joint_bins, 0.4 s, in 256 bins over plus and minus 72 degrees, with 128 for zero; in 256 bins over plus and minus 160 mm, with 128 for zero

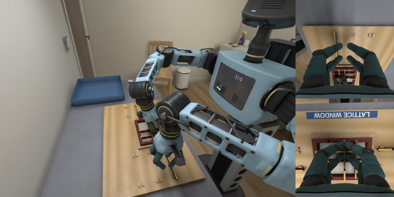R joints 98 9 -104 71 -62 91 150, 444 0 40, -33 0 -94, 0 100 0, 0, tips 19 -7 130, 19 7 130, -19 8 132, -19 -10 131. L joints 98 50 -92 104 96 -92 -125, 470 194 81, 0 -2 -100, 100 0 0, 9, tips 19 13 131, 19 -12 131, -19 -13 131, -19 13 131. Torso joints 632. Base. Camera 601 464 518, -20 -81 -55, -97 23 2

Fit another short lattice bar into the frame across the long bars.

128 127 128 127 128 128 128 0 128 128 128 128 128 128 128 128 128 128 128 128 128 128 128 128 128 128 128 22 128 128 128 128 128 128 128 128 128 128 128 128 128 128 128 128
